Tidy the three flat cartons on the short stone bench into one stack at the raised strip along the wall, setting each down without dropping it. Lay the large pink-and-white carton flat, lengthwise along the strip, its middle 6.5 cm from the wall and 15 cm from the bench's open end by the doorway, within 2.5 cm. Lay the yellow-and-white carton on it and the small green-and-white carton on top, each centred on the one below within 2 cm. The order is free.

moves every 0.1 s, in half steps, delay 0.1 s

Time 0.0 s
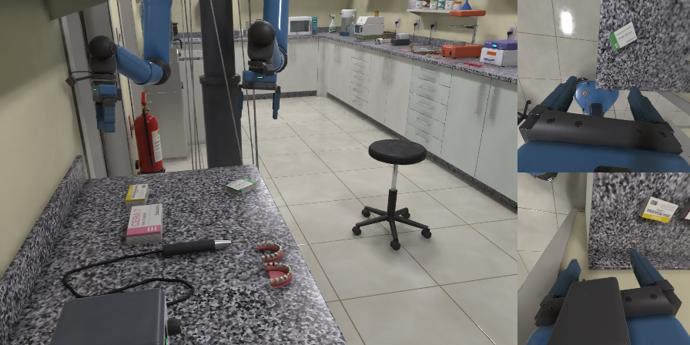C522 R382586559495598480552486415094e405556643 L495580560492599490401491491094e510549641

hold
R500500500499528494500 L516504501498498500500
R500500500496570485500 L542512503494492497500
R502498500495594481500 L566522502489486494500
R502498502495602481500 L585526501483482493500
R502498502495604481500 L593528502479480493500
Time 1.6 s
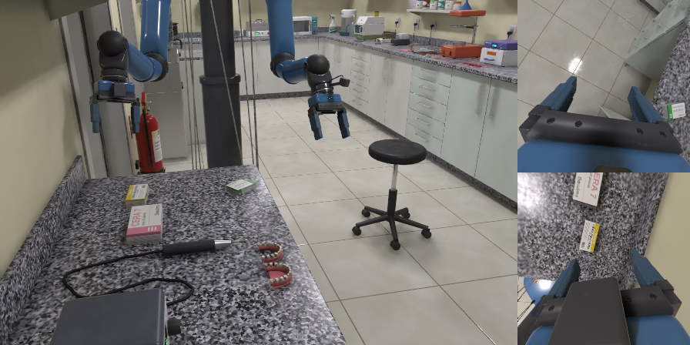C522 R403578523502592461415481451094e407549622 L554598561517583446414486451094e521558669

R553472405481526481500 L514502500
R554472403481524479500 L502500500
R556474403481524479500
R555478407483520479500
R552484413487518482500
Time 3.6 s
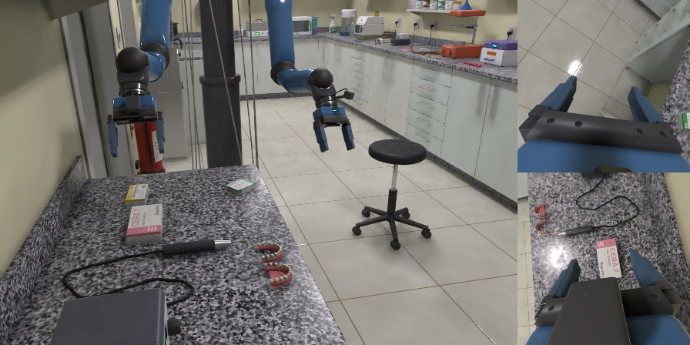C522 R426582483511579440402500482094e415542599 L556610561518582446414486451094e521567669

R500538500e500540500 L500538500e500540500
R500538500e500540500 L500538502e500540500
R500538502e500540500 L500538502e500540500
R500538502e500540500 L500538500e500540500
R500538500e500538498 L500538500e500540498
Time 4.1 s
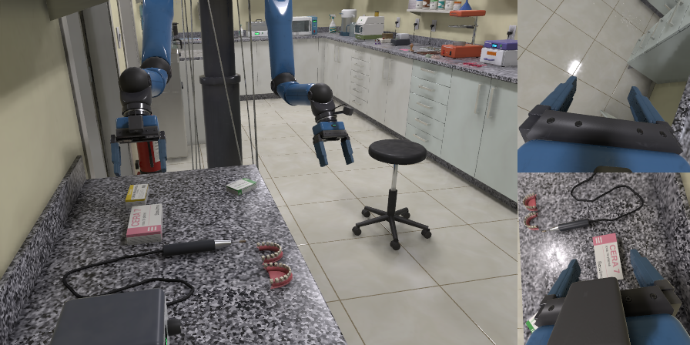C522 R426593484511579440402500482094e415553599 L556621561518582445414486451094e521578669

R500538500e500538498 L500538500e500540500
R500538500e500538500 L500538500e500540500
R500538500e500540500 L500538500e500540500
R500538500e500540500 L500538502e500540500
R500536500e500540500 L500536502e500540500
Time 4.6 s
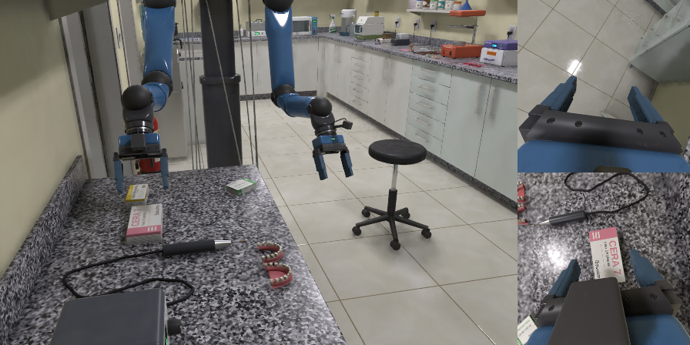C522 R426603483511579440402500482094e415562599 L556631561518582445414486451094e521587669

R500528502e500540498 L500530500e500540498
R500516502e500528498 L500516500e500528498
L500504500
hold
hold
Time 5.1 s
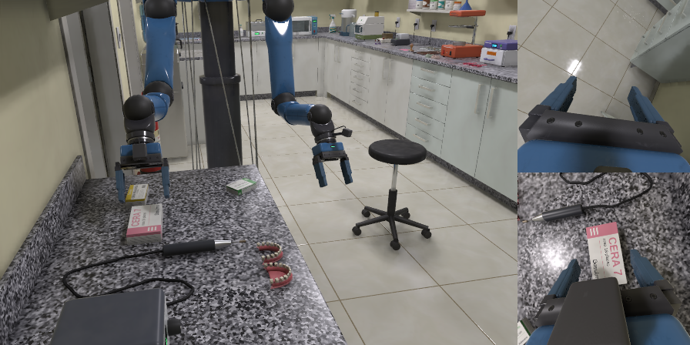C522 R426608483511579439402500482094e415569598 L556636561518582445414486451094e521595669

hold
hold
R521488483494502499480
R544476466488506498500
R550474465488506498500
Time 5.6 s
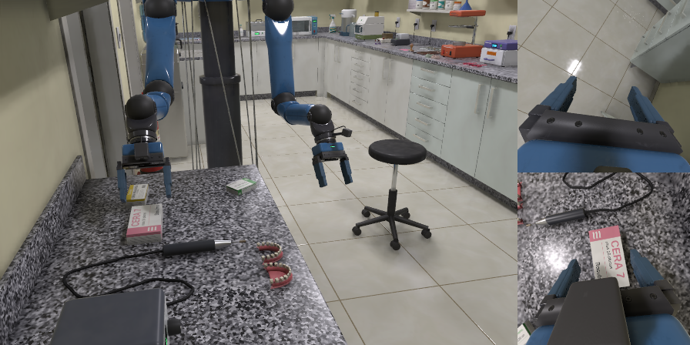C522 R429606481511577437401500483094e415569598 L556636561518582445414486451094e521595669

R543480470488504498500
R527490482
R507496495
hold
hold
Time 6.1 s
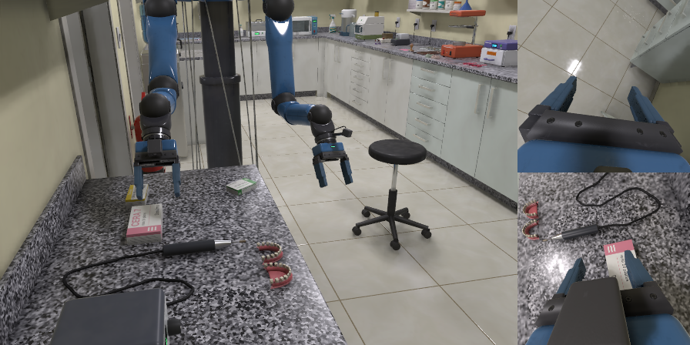C522 R437603476510573432401500486074e420565595 L556636561518582445414486451094e521595669

hold
hold
R488502514504500501520
R471506528506498501500
R462508535510496502500
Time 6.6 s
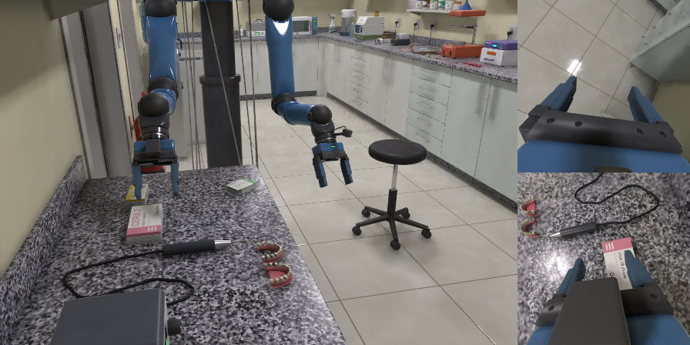C522 R435603478510574433401500485074e419566596 L556636561518582445414486451094e521595669

R460510536512494502500
R467512531510494502500
R474516524
R488510512504500501500
R495504503502500500500
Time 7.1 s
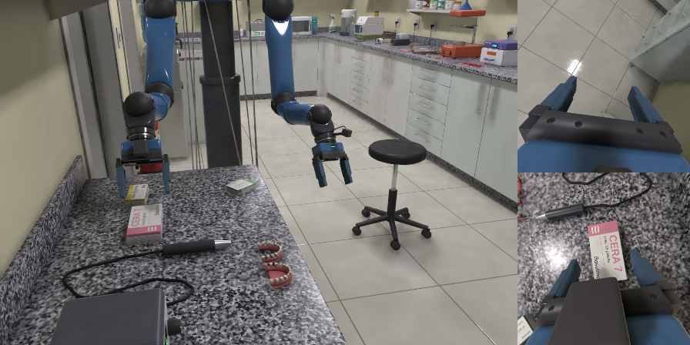C522 R426607486511579439402500482094e415571600 L556636561518582445414486451094e521595669

hold
hold
R516492488496508499480
R532484475494516501500
R539478470492520501500
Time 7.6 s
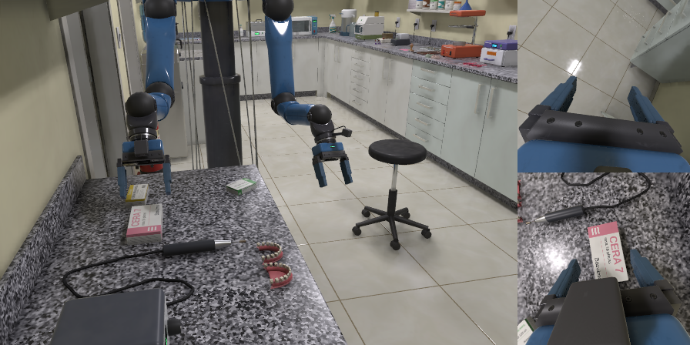C522 R428606484509578438401500486094e415571600 L556636561518582445414486451094e521595669

R537476469488522498500
R535484473490520498500
R530490476492516499500
R516496486
R507498497498502500500
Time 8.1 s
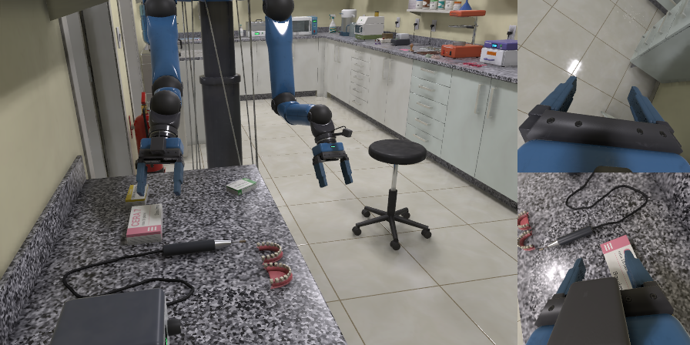C522 R438602477498573431400500503074e423565595 L556636561518582445414486450094e521595669

hold
hold
R482504511504492501520
R466510521508486501500
R462514524510482502500
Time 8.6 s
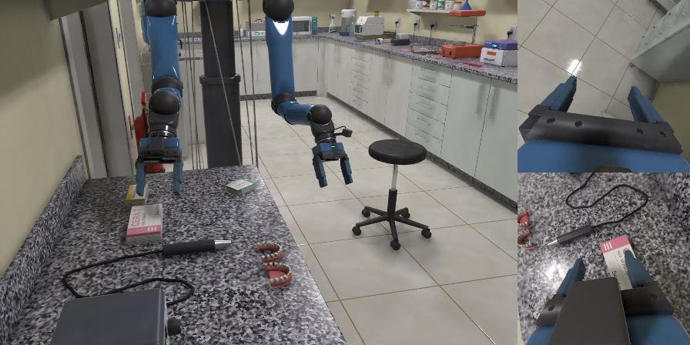C522 R435602478500574433400500499074e423565596 L556636561518582445414486451094e521595669

R464514523510480502500
R469518519508482499500
R475518516506486499500
R486512510504492501500
hold
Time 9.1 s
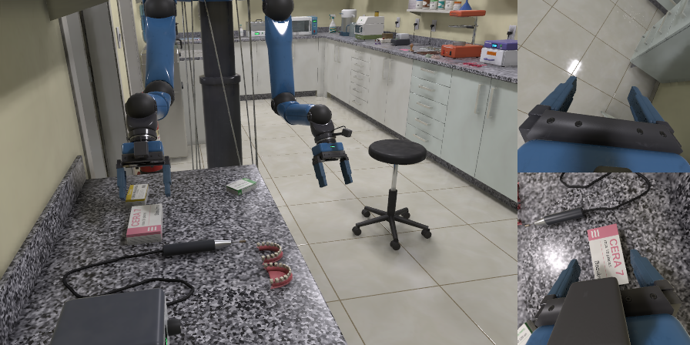C522 R427607483510579439401500484094e415569598 L556636561518582445414486451094e521595669

hold
hold
R514492490496506499480
R527484480494514499500
R534478477492520501500
R532478477490522500500
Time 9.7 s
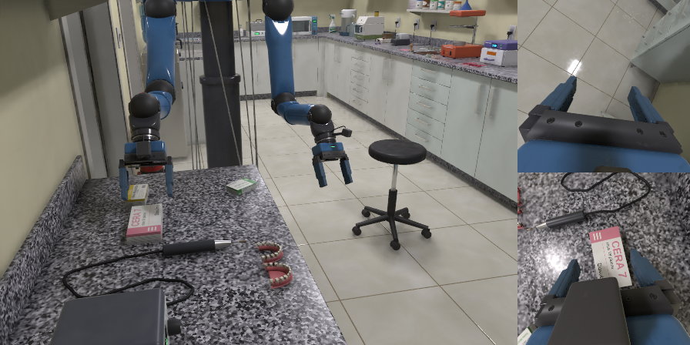C522 R430606481507578437401500489094e417568597 L556636561518582445414486451094e521595669

R532484479490518498500
R527490482492514499500
R516494490
R504498499498502500500
hold
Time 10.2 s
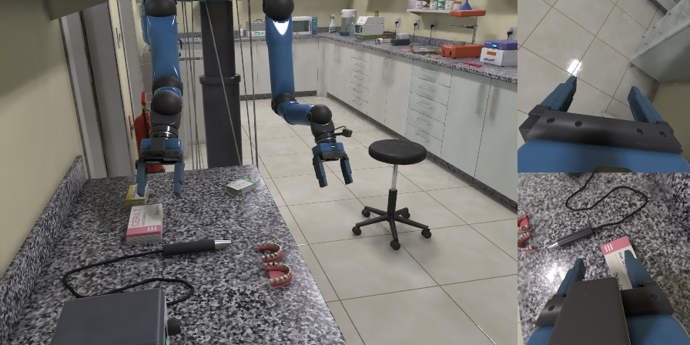C522 R437602476498573432400500503074e424564595 L556636561518582445414486450094e521595669

R500500500
hold
R498500500500498500520
R482506499504494501500
R466514499506488501500
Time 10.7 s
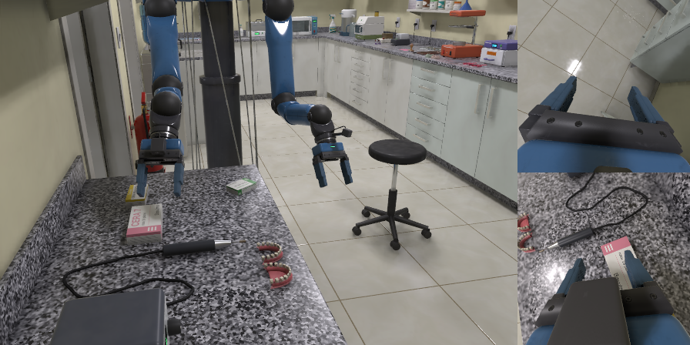C522 R437602476498573431400500502074e423564595 L556636561518582445414486451094e521595669

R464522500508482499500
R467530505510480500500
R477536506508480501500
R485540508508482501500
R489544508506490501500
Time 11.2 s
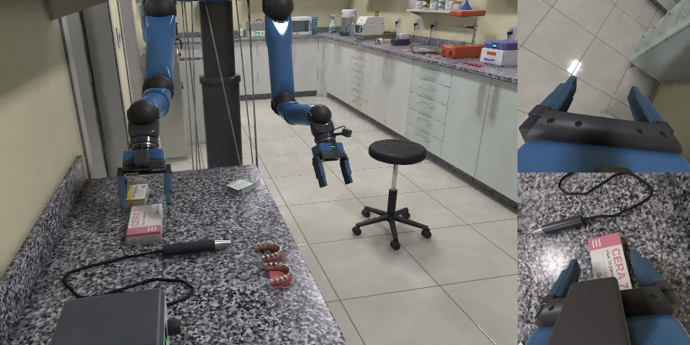C522 R428612477510578439401500484094e416563593 L556636561518582445414486451094e521595669

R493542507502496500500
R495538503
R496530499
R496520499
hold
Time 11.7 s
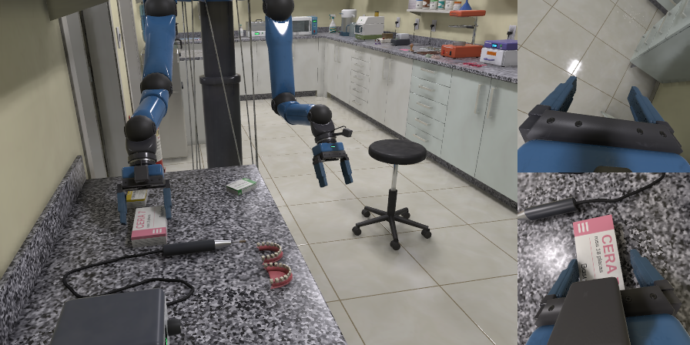C522 R428620478511579440402500482094e415562592 L556636561518582445414486450094e521595669

hold
R504470503
R509442506
R511434510
R506444511
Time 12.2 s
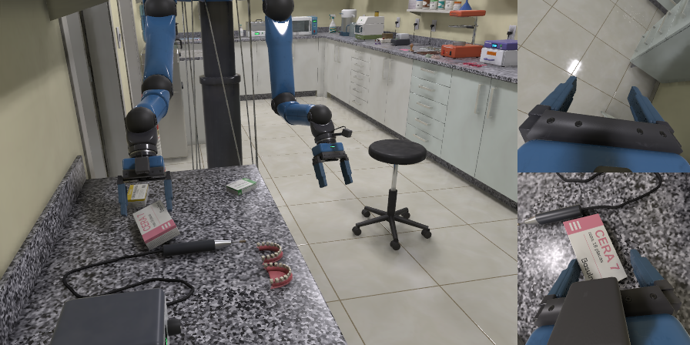C522 R429611479511579440402500482094e416564594 L556636561518582445414486451094e521595669

R503466505
hold
hold
hold
hold
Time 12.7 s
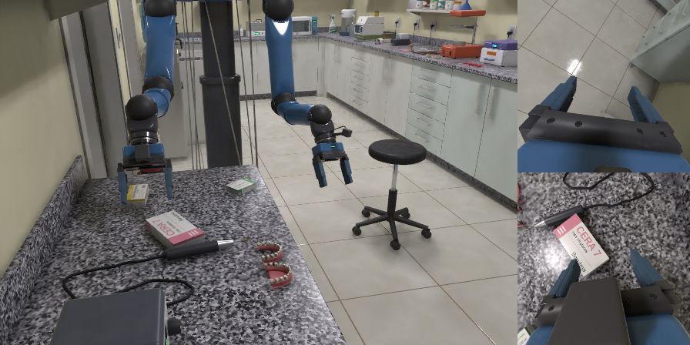C522 R429607479511579440402500482094e416565594 L556636561518582445414486451094e521595669

hold
R500496502
hold
R502500500
R502500500
hold
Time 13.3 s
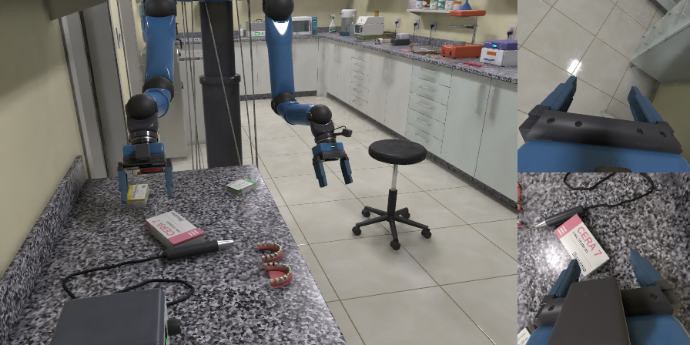C522 R430607479511579440402500482094e416565594 L556636561518582445414486450094e521595669

hold
L500500500
Re500506500 L500504500e500506500
R500498500e500512498 L500512500e500514500
Re500518498 L500520502e500522500
Re500522498 L500524500e500526500
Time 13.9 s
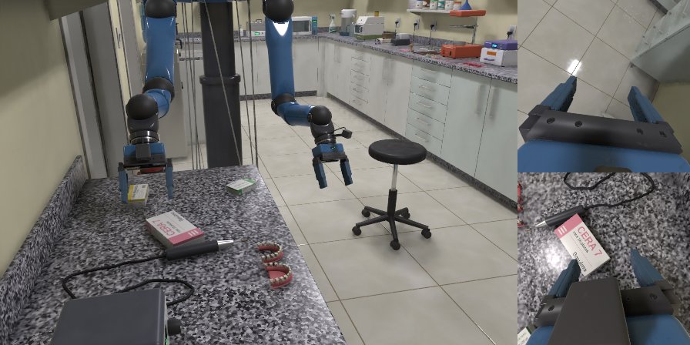C522 R430607479511579440402500482094e416566594 L556638561518582445414486451094e521597669

Re501526496 L500528500e500530500
Re501530496 L500532500e500534500
Re501532494 L500536502e500538500
Re499532494 L500540500e500540500
Re499532492 L500540500e500540500
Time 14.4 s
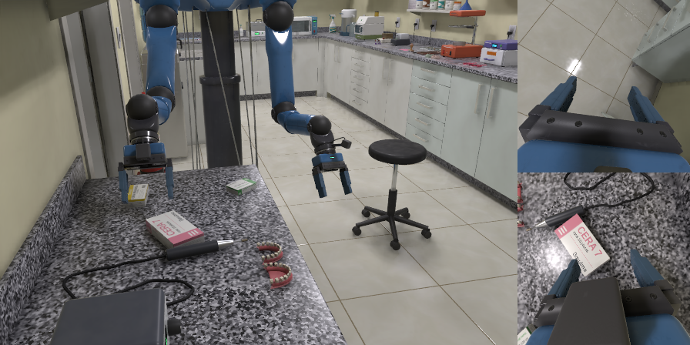C522 R430607479511579440402500482094e417574593 L556646561518582445414486451094e521605669

Re499532492 L500540500e500540500
Re499530492 L500538500e500540500
Re499528492 L500536500e500540500
Re501526492 L500532500e500536500
Re501522492 L500528500e500530500
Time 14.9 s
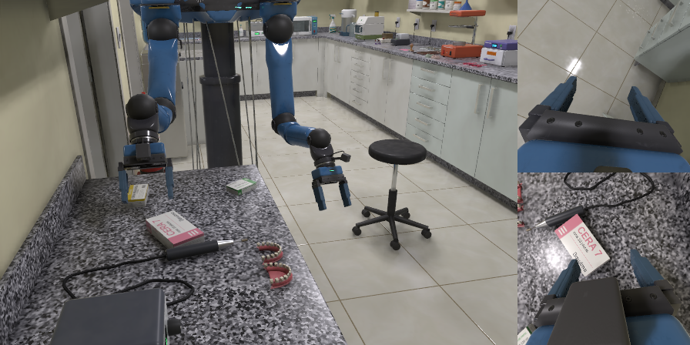C522 R430607479511579440402500482094e417582591 L556657561518582445414486451094e521616669

R500500500e501518494 L500524500e500524500
Re501514496 L500518502e500518500
L500512502e500512500
hold
L500502500
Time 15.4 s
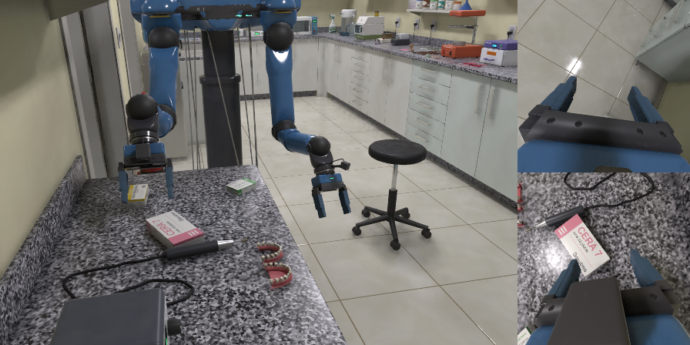C522 R430607479511579440402500482094e417587590 L556663561518582445414486451094e521623669

hold
hold
R509500497500492500500
R517500495500482500500
R519498493498474498500
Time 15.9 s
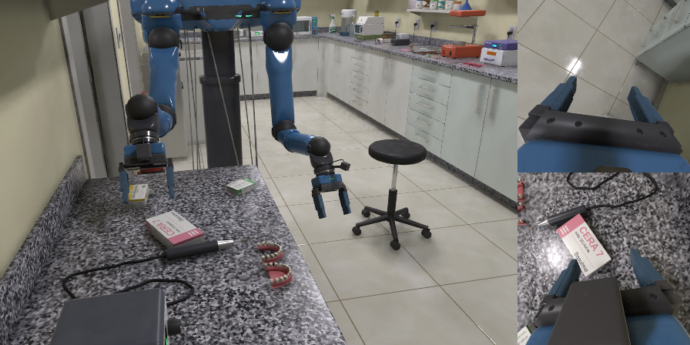C522 R432607479514579440403500476094e417586589 L556664561518582445414486451094e521623669

R522498491496470497500
R524498492496470497500
R523498494496470497500
R521498493494470497500
R519498493494474497500
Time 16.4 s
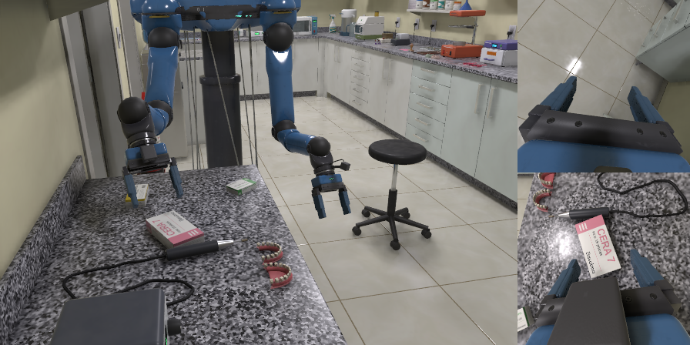C522 R437606477531577444412501452094e415582587 L556664561518582445414486451094e521623669

R517500495494478497500
R515502496496484499500
R509502497498492500500
hold
hold
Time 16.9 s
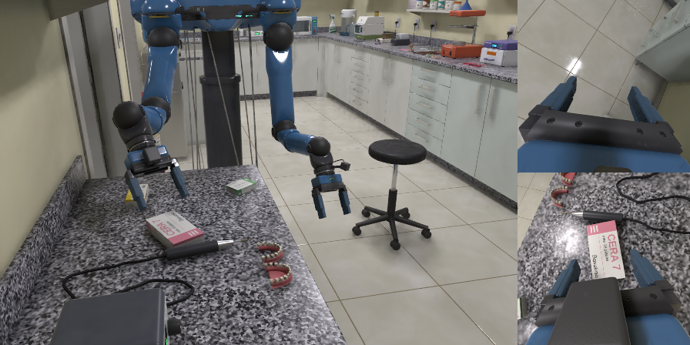C522 R441607475540574447420500439094e414579585 L556664561518582445414486451094e521623669

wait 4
R500502500
hold
hold
hold
R505520493
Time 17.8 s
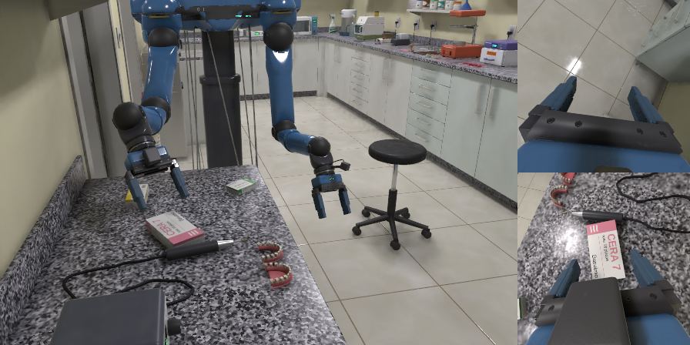C522 R441607475540574447420500440094e414579585 L556664561518582445414486451094e521623669

R513540484
R515548480
R513544482
R510534487
R507524493
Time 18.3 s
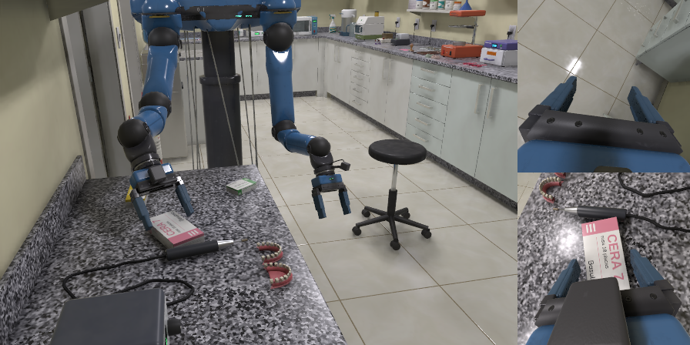C522 R444618471540575447420500439094e415575582 L556664561518582445414486450094e521623669

R503512496
hold
hold
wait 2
R500500502500500500460
R500500502500500500460
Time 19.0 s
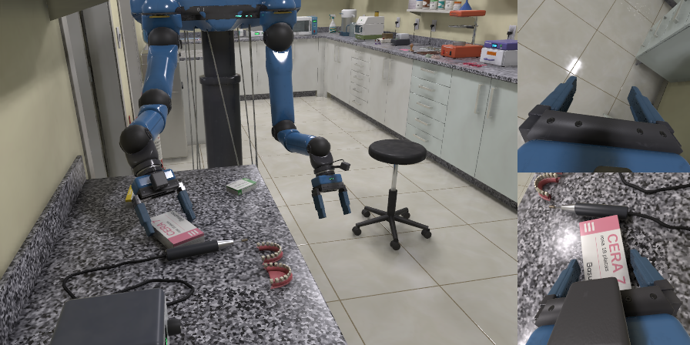C522 R445620470540574447420500439094e416573581 L556664561518582445414486451094e521623669

R500498500500500500460
R500498500
hold
R500500500500500500460
R500500500500500500490
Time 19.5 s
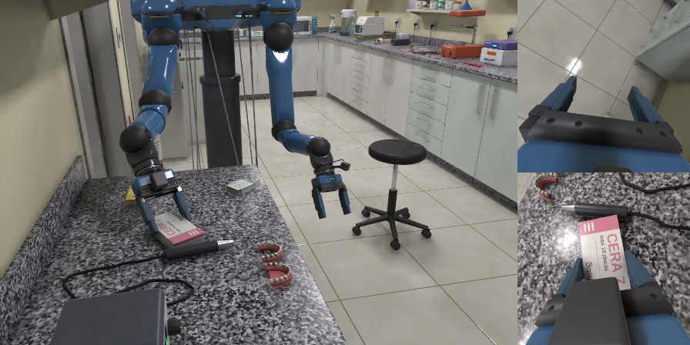C522 R445620470540574447420500439074e416573581 L556664561518582445414486451094e521623669

R500500500500500500490
R497490504500500500490
R491472509
R477456521500502500500
R457448542498508500500
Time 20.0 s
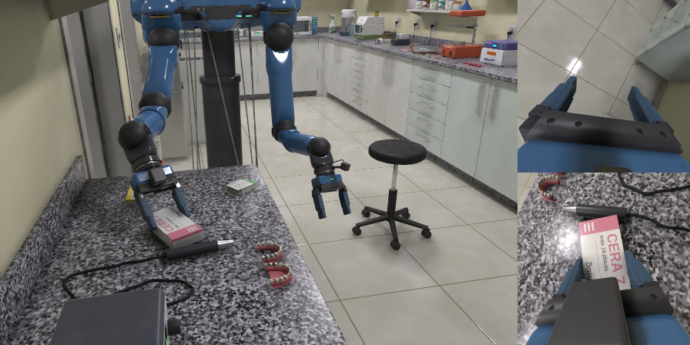C522 R443617471540575447420500440074e415575582 L556664561518582446414486450094e521623669

R442454558498512498500
R433462566500514498500
R429472568500516500500
R424482571500518500500
R424488573500520500500
